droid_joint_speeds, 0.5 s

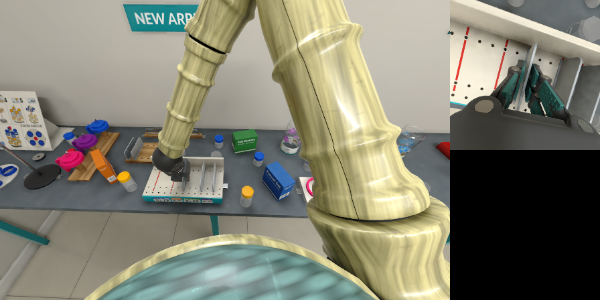R joints 133 -3 37 127 -101 -39 -41, 578 33 76, 37 -10 -92, -29 -96 -1, 12. Torso joints 653. Base. Camera 127 -21 682, 66 -18 -73, -26 -96 0

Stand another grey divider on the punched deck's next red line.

[0.07, 0.03, 0.03, 0.02, 0.09, 0.00, -0.08, 0.87, 0.000, 0.000, 0.000, 0.000]
